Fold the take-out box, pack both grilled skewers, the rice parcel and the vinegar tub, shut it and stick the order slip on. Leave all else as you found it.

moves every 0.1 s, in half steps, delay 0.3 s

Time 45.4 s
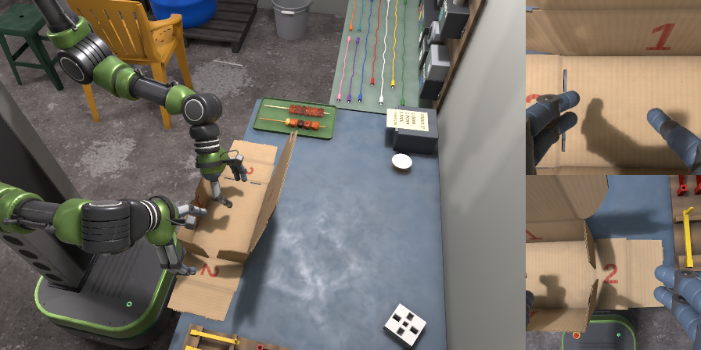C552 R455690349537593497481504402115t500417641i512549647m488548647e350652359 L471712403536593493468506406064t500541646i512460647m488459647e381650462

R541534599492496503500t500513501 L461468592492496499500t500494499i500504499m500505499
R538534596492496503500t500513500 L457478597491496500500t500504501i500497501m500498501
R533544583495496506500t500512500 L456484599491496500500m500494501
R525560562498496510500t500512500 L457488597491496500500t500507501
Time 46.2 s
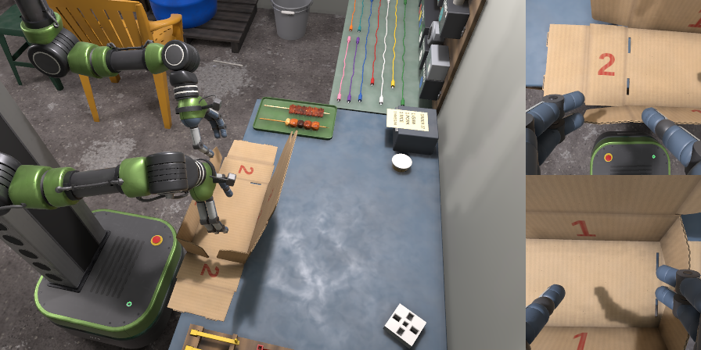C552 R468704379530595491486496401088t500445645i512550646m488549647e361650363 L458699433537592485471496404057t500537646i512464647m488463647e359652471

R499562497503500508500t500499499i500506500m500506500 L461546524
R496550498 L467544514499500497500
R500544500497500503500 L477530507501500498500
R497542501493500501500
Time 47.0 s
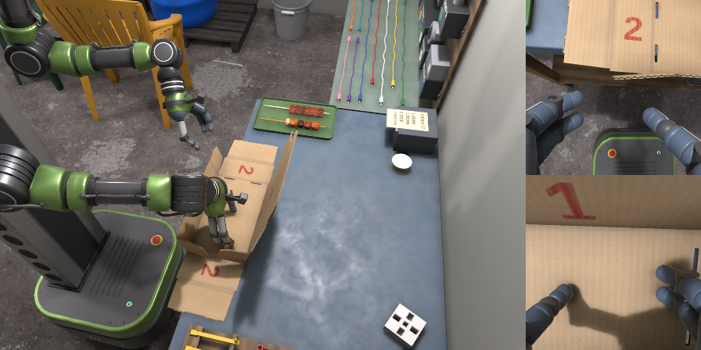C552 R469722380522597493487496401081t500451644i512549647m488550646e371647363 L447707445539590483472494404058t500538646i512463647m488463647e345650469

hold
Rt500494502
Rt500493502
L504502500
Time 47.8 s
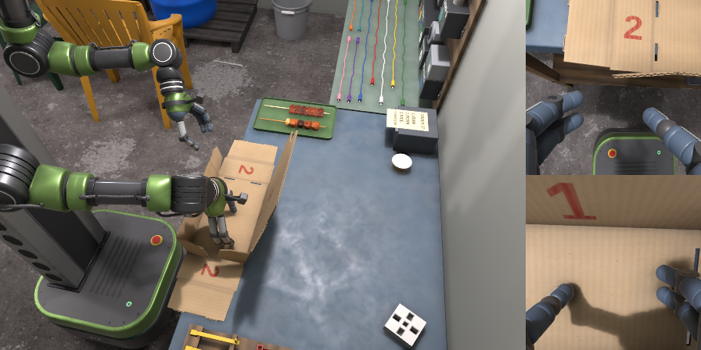C552 R469722380522597495487497401081t500452646i512550647m488550646e372647363 L447707445539590483472494404058t500538646i512463647m488463647e345650469

Rt500490500
hold
Rt500490500
Rt500490500m500501501 L507506499
Rt500489500m500502501 L518526499
L530546500
L556542503
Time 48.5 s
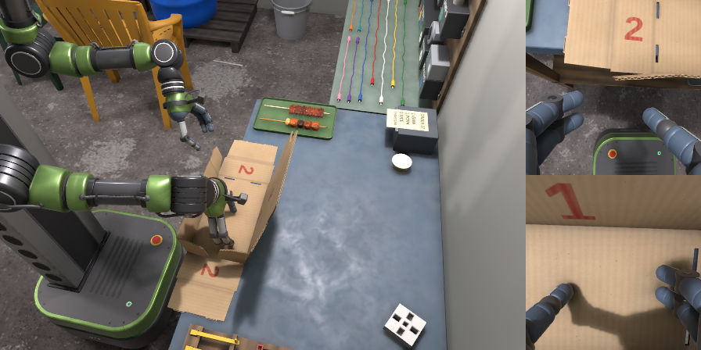C552 R469722380522597495487497401082t500451646i512550647m488549646e372647363 L448707445539590483472494404058t500538646i512463647m488463647e346650469

Rt500488499 L577526504
Rm500503501 L591508488501500503500
L593502469502500505500
L581500442504498506500
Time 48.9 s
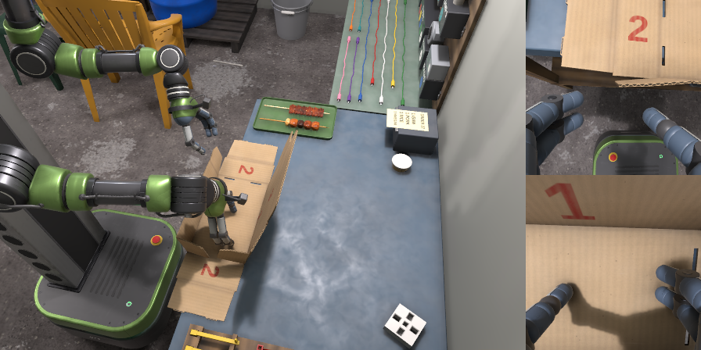C552 R469722380522597494487497401082t500451646i512550647m488549647e372647363 L451713445539590483472494404058t500538646i512463647m488463647e350651469

Rt500487500m500504501 L563504423506498507500
L535508408509496504500
L510512404510496502500
Rt500486500m500504501 L484516414509496500500t500502500
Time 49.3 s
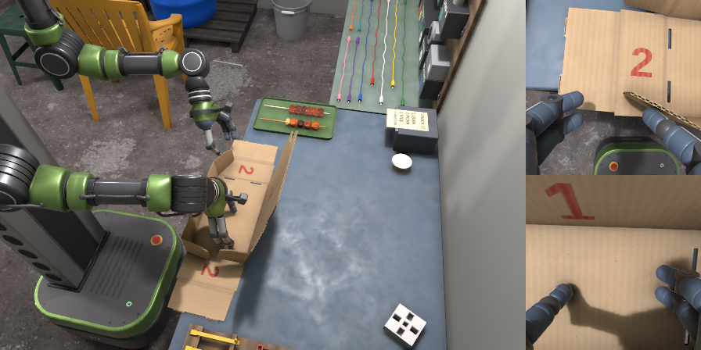C552 R469722380521597494487497401082t500451645i512550647m488549647e372647363 L466713441537591484472494404057t500537645i512463647m488463647e365652470

Rt500485499 L471516432t500503500
Rm500505501 L475512458
L489504484
Rm500506500 L514490517
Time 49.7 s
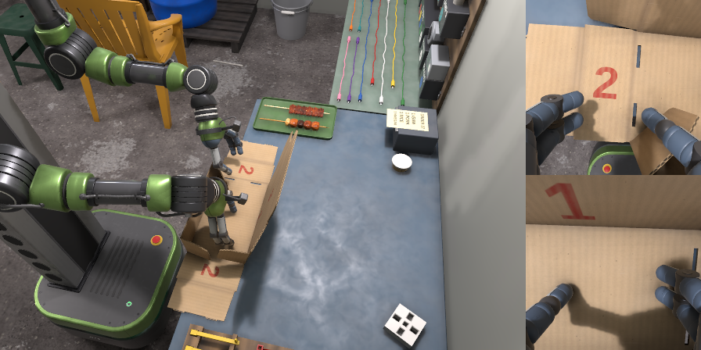C552 R469722380521597494487497401082t500451646i512550647m488549647e372647363 L469715426536593490475499403057t500537645i512463647m488463647e371652469

Rt500485499m500507500 L537472545497502503500
L551448571494502504500
Rm500507500 L564434583490504507500
L594440579491504516500t500499500
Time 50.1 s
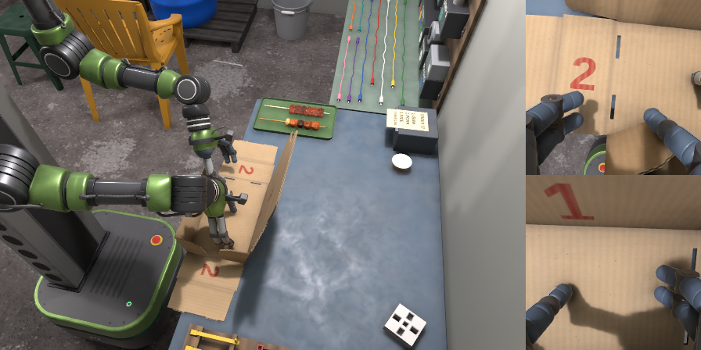C552 R469721380521597494487497401082t500450646i512550647m488548647e372647363 L466715421537593491475500403059t500539645i512463647m488463647e369652469

Rm500508500 L627460568490506522500
Rt500484499 L646490546486508522500
L647516524478510519500
Rt500484498 L634532503477508512500
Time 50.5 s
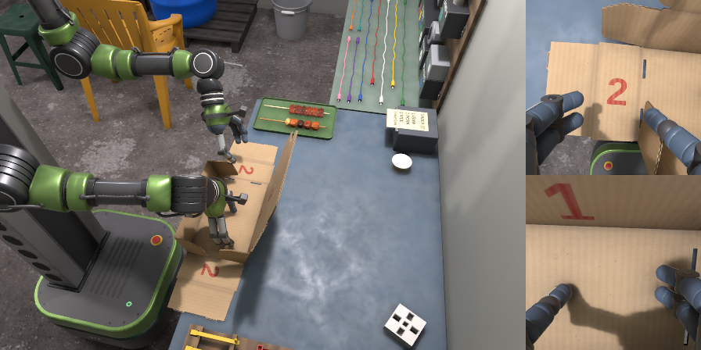C552 R469722380522597494487497401082t500450646i512550647m488549647e372647363 L475706434533593485473494404059t500539645i512463647m488463647e377651468

Rt500484498m500508500 L622536487482504507500
L590542470490502502500
L558550458496500498500
Rm500506500 L508548467502500501500
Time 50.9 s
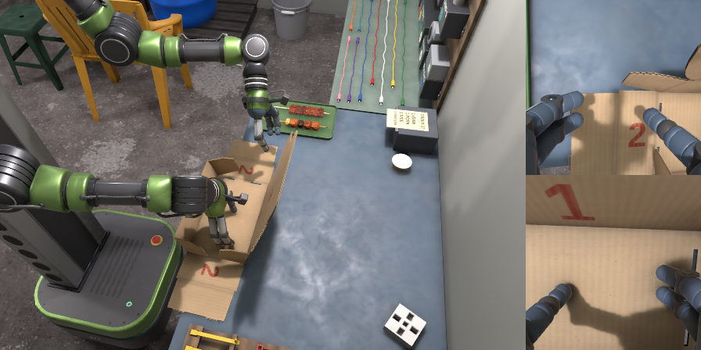C552 R469722380522597494487497401084t500449646i512550647m488550647e372647363 L499706439521594474470481407058t500538645i512463647m488463647e408642470

Rt500487499 L466534487504498506500
L432520505507498503500
Rt500488499 L413506507510496493500
Rm500505500 L402502493514496484500
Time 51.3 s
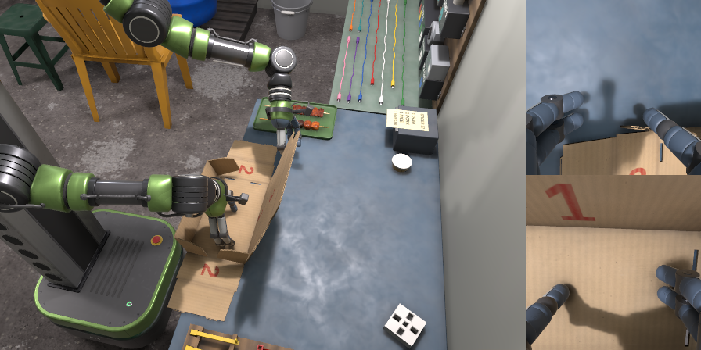C552 R470722380521598494487497401086t500447645i512550647m488551646e372647363 L510713433520593470469477408058t500538645i512463647m488463647e425631468

Rt500489499 L398502470517492477500
L407506443519492473500
Rt500489500 L427512419519490471500
L458514409515492472500
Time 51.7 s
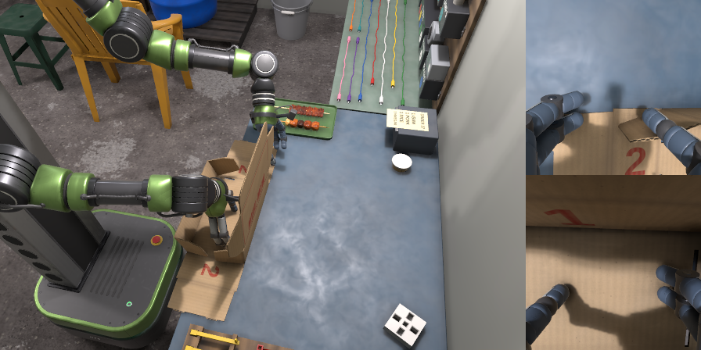C552 R470722380522597494487497401086t500447645i512550647m488551646e372647363 L496714433525594476470484406057t500537645i512463647m488463647e401645467

Rt500490500m500504501 L490514410508494477500t500502501
L512512429503496484500
Rt500491500 L515510456
L509502491499500497500t500501500
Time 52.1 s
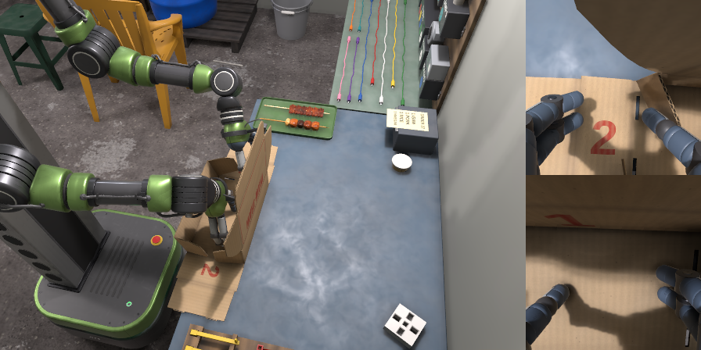C552 R470722380522597494487497401086t500447645i512550647m488551646e372647363 L485715422539591487474497404057t500537645i512463647m488463647e386650465

L498492525498502505500
Rt500492500m500503501 L493478550497504512500
L498464569495504515500
L505454572494504517500
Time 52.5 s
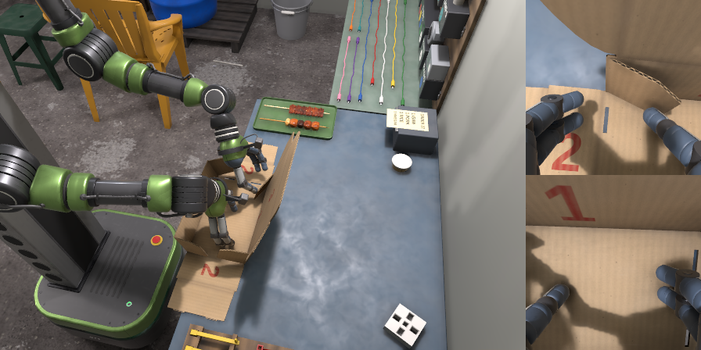C552 R470722380522597494487497401086t500447645i512550647m488551646e372647363 L487716413546588489475500403058t500538646i512463647m488463647e386649463

L515454564493504516500
Rt500495500m500502500 L518462548494504513500
Rt500503500i500497500m500497500 Lt500499500
Rt500508500i500494500m500494500 L509492510
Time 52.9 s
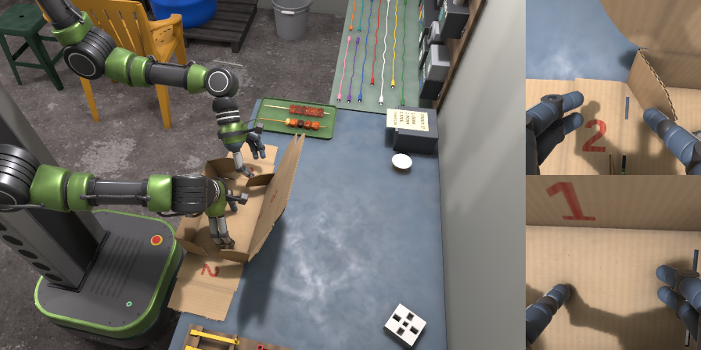C552 R469722380522597494487497401086t500447645i512550647m488551647e372647363 L485711423539591485473496404058t500539646i512463647m488463647e386650466

Ri500495500m500493501
Rt500506501i500498500m500493501
Rt500504501i500501500m500493501
Rt500502502i500503500m500494501
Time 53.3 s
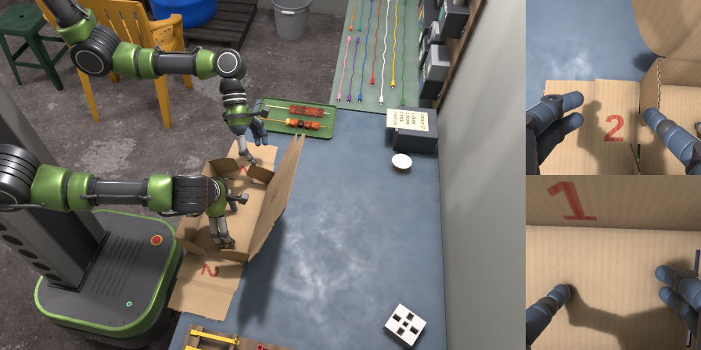C552 R470722381522597494487497401084t500449644i512546647m488553646e372647363 L487706429534592482472492404058t500538646i512463647m488463647e389649467

hold
Rt500501502 L501502498
Ri500502500m500495501 L500504496
Rt500501501
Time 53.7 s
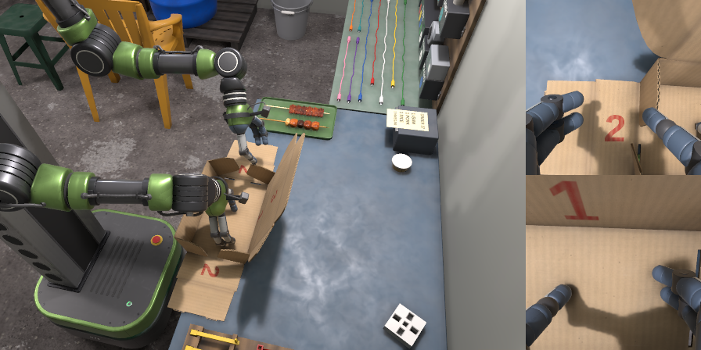C552 R470722381522597494487497401084t500450644i512547647m488554646e372647363 L487706429534593482472492404058t500538646i512463647m488463647e389649467

hold
hold
Rm500496501 L497476516t500496500i500503500m500503500
L485452533499498502500t500495500i500505500m500505500
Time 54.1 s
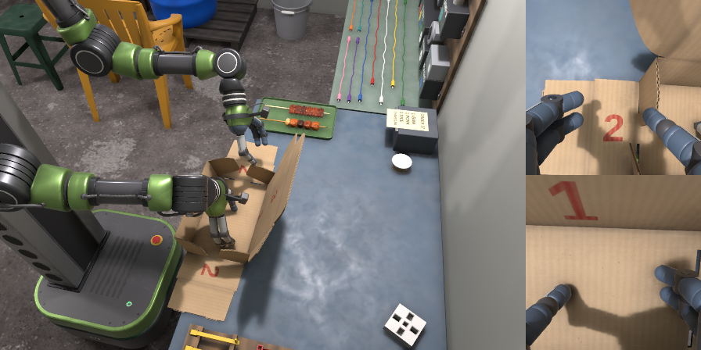C552 R470722381522597494487497401085t500449644i512548647m488553646e372647363 L487706429534593482472492404058t500538646i512463647m488463647e389649467

Rt500501502 L453446551498490504500t500495500i500505500
Ri500501500 L418460560498478505500t500496500i500505500m500505500
L386484565497468507500t500493498i500505499m500505499
L370508560497460507500t500498500i500502500m500502500
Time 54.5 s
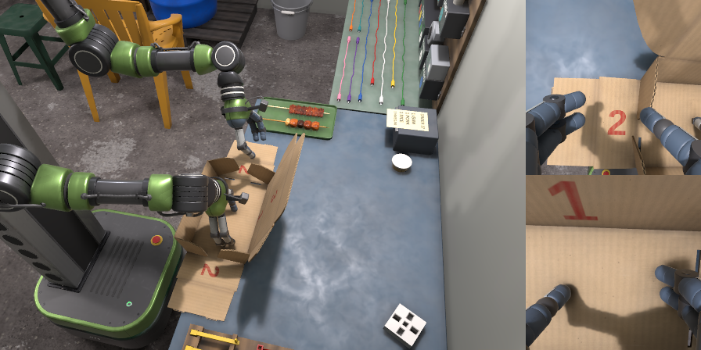C552 R470722381522597494487497401085t500449644i512549647m488553645e372647363 L485701432534593482473491404051t500534646i512466647m488466647e387649467

L384548544496462500500i500501500m500501500
L408582529493466490500
L441608515489472484500t500501500
L465616509486476478500
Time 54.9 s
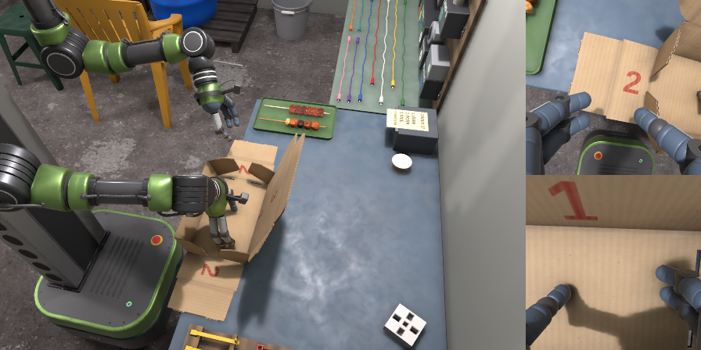C552 R470722381522597494487497401085t500449644i512549647m488553646e372647363 L466699443533593486491489401042t500530645i512470646m488470646e368652470

L484616506481480478500
L496610505478484477500
L504600506478488477500
L509588504477490479500
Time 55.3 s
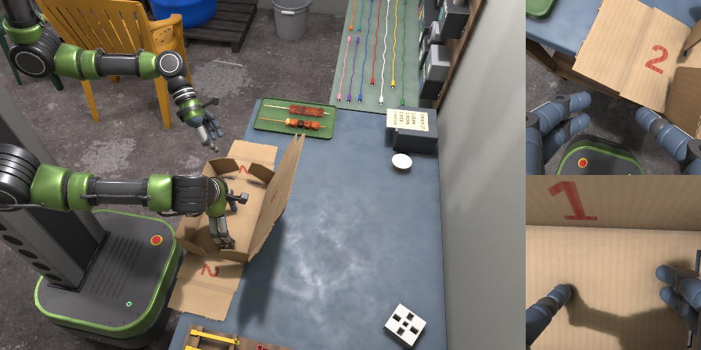C552 R470722381522597494487497401085t500449644i512549647m488553646e372647363 L456715445544589486506482402044t500531646i512470647m488470646e348650470

L521566503479494479500
L532546501480498480500
L541526501482502481500
L543510502483504484500
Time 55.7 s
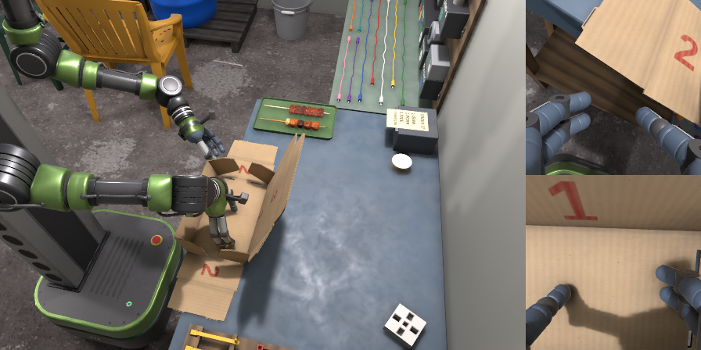C552 R470722381522597494487497401085t500449644i512549647m488553646e372647363 L457732446556580478509468406044t500531646i512470647m488470646e349650469

L533478504489506491500
L524448504492512499500
L526424501498524505500
L530418496500538511500
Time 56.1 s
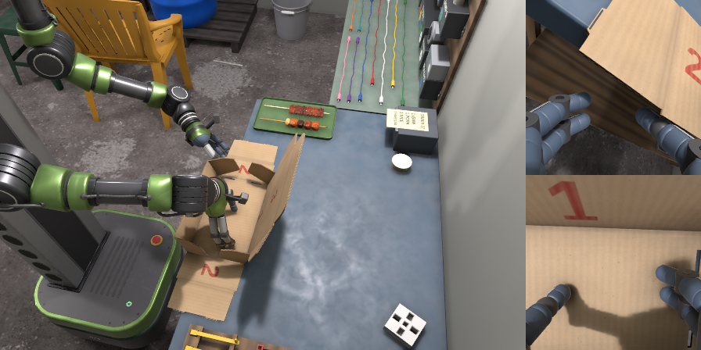C552 R470722381522597494487497401085t500449644i512549647m488553646e372647363 L462736446564570469504457410044t500531645i512470647m488470646e358652469

L537416490501550512500
L539420487503556512500
L536420483506552511500t500502500
L530422476508546512500
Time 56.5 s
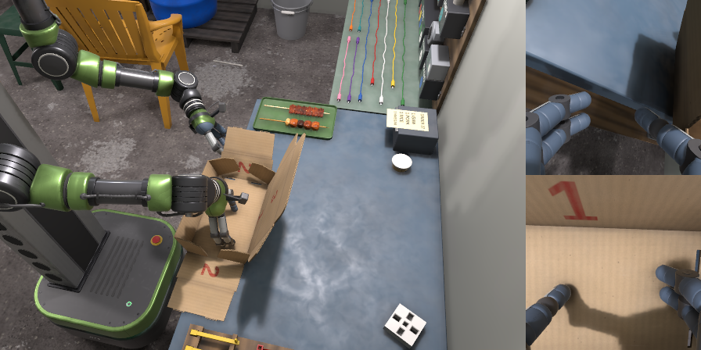C552 R470722381522597494487497401085t500449644i512549647m488553646e372647363 L466724446557570458491455411043t500530645i512470647m488470646e360652469

L523426462510536511500
L517436446511528509500
L514452434512520508500t500501500
L513470427512512508500
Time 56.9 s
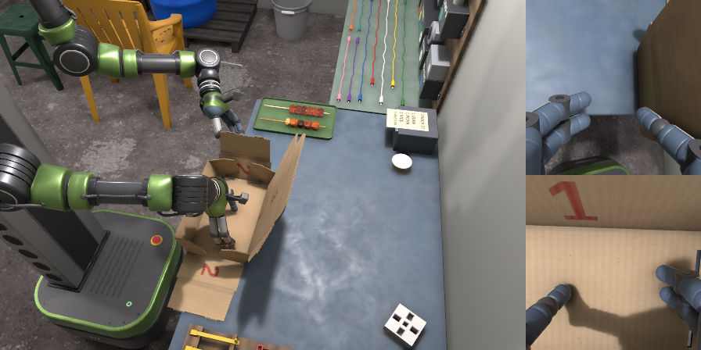C552 R470722381522597494487497401085t500449644i512549647m488553646e372647363 L471710442539575446468456416044t500531645i512470647m488470646e373652471

L515494432515506507500
L518516440515500505500
L524530452519496502500
L525534459522492501500
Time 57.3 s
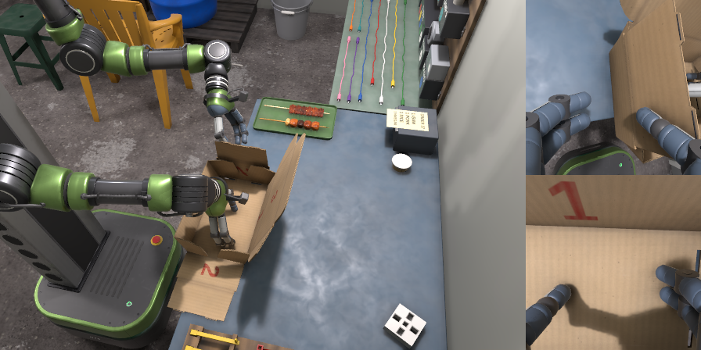C552 R470722381522597494487497401085t500449644i512549647m488553646e372647363 L473703432529580448461460417044t500531645i512470647m488470646e378651471

L519528473t500503501
L512518483511496500500
L506512492504498500500t500506502
Lt500506502
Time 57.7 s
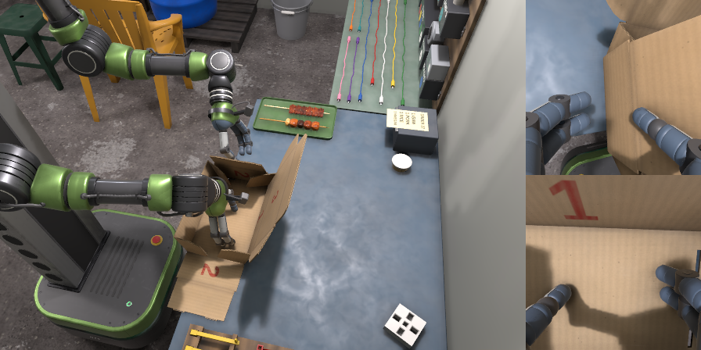C552 R470722381522597494487497401085t500449645i512549647m488553646e372647363 L476707424529586458463470412040t500527644i512470647m488470646e382650469

hold
Lt500507502
L506510496
Lt500507502
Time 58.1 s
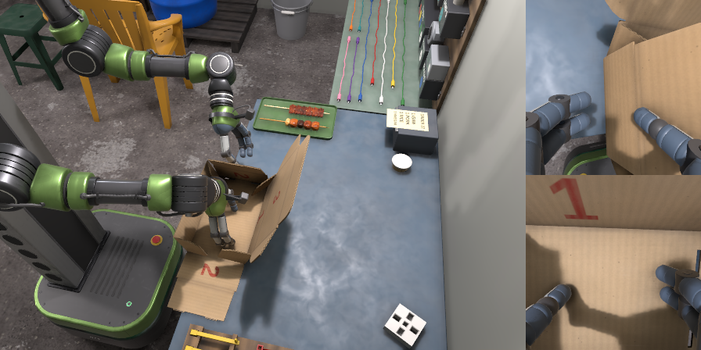C552 R470722381522597494487497401085t500449645i512549647m488553646e372647363 L476707423529587460463471412042t500529645i512470647m488470646e382650468

hold
Lt500507502
hold
hold
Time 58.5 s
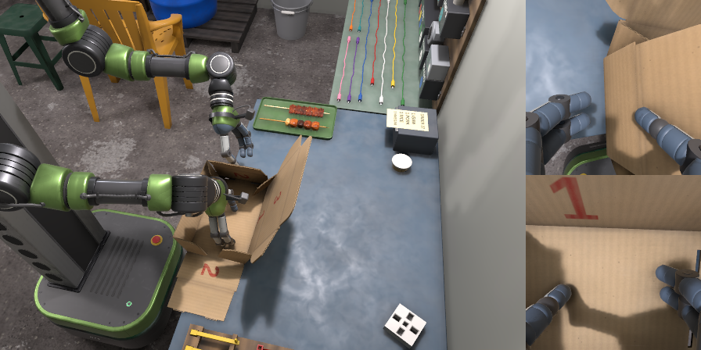C552 R470722381522597494487497401085t500449645i512549647m488553646e372647363 L476707423529587459463471412043t500530645i512470647m488470646e382650468

hold
hold
Lt500506501
hold
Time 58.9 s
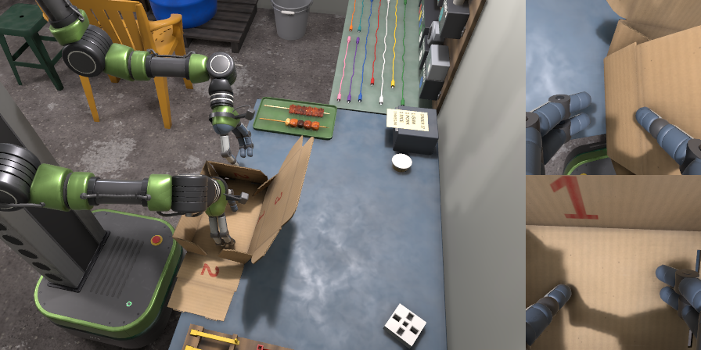C552 R470722381522597494487497401085t500449645i512549647m488553646e372647363 L476707423529587459463471412044t500531646i512470647m488470646e382650468

hold
hold
Lt500505500
L505500502500500500500
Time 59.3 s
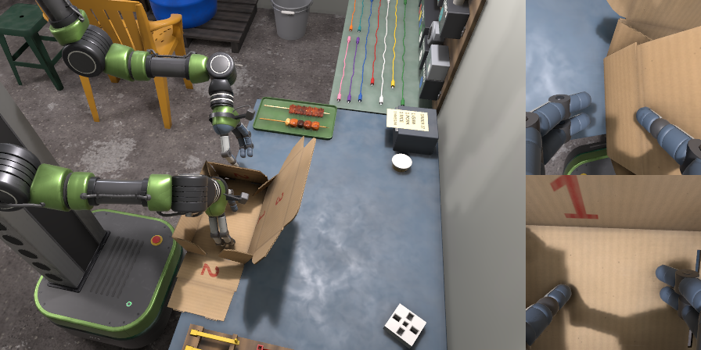C552 R470722381522597494487497401085t500449645i512549647m488553646e372647363 L476707423529587460463471412044t500532646i512470647m488470646e382650468

L510486513496502500500
L511466520492504503500
L508448521488504503500
L503448508489504504500t500502500
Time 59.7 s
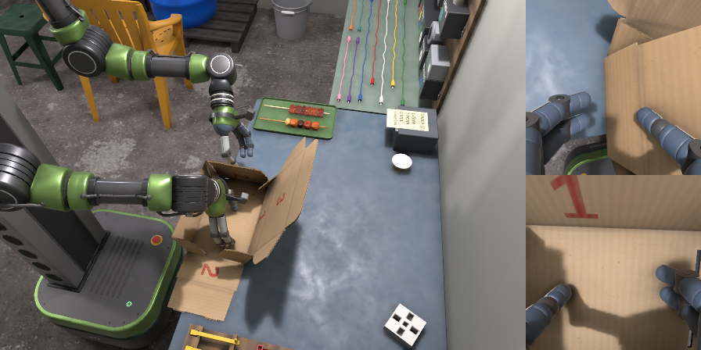C552 R470722381522597494487497401085t500449645i512549647m488553646e372647363 L477707424529587459463471412045t500532646i512470647m488470646e383650468

L496460485t500501500
L491478465500500500500t500499500
L488492453504498500500
L488504449512496499500t500499500
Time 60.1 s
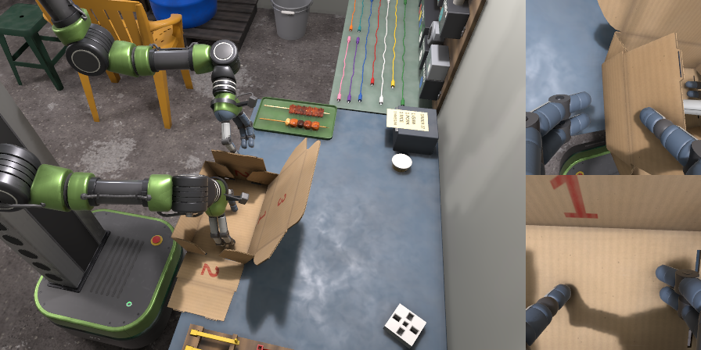C552 R470722381522597494487497401085t500449645i512549647m488553646e372647363 L477699426527584454462465414048t500535646i512470647m488470646e384650469

L488514449516492498500
L490522458521490496500t500500501
L493532473526488496500t500501501
L496530485521490496500
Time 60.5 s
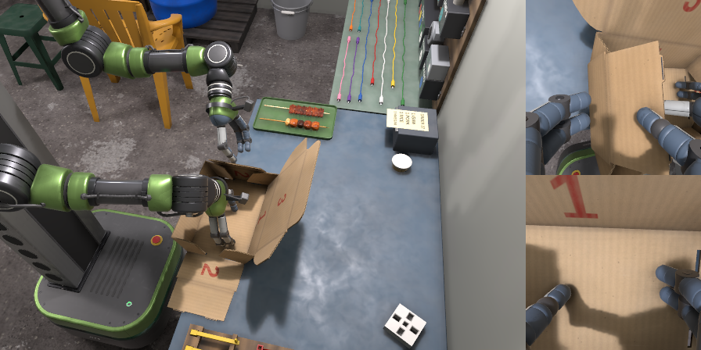C552 R470722381522597494487497401085t500449645i512549647m488553646e372647363 L475697419528586457463468413044t500531645i512470647m488470646e382651468

L501522494514494498500t500501500
hold
hold
L502508501t500499500
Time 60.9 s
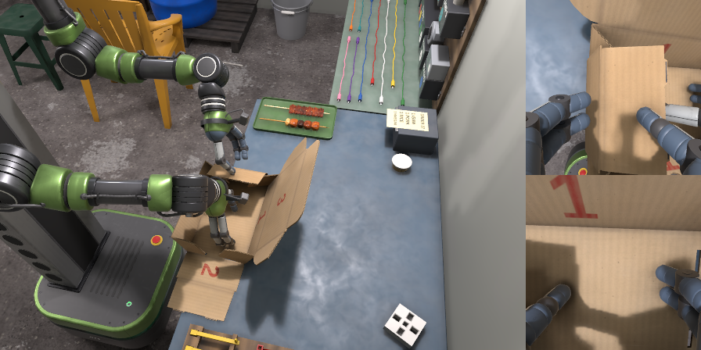C552 R470722381522597494487497401085t500449645i512549647m488553646e372647363 L474701415532590470468481407045t500532646i512470647m488470646e379651467

hold
L503508503
L506516511497502501500t500498500
L509524519495502502500
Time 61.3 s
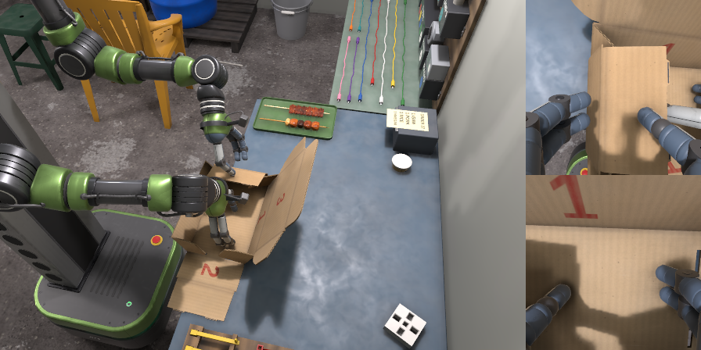C552 R470722381522597494487497401085t500449645i512549647m488553646e372647363 L474702415533590471468482407045t500533646i512470647m488470646e378651467

L512528527492504503500
L514526528488506501500t500498500
L513526530488506501500
L513524530488506501500t500497499
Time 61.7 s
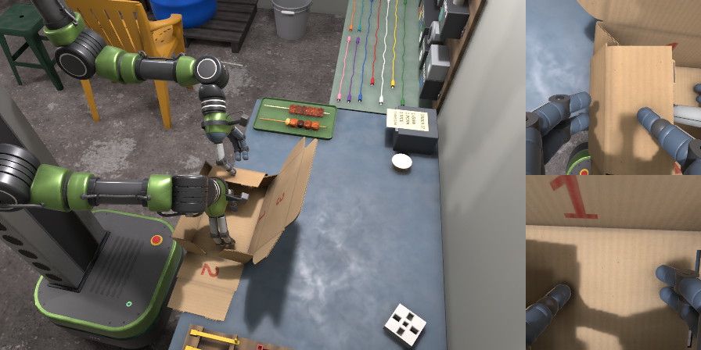C552 R470722381522597494487497401085t500449645i512549647m488553646e372647363 L474703417532589468467479408045t500532646i512470647m488470646e379651467

L510520522493504501500
hold
Lt500497500
hold
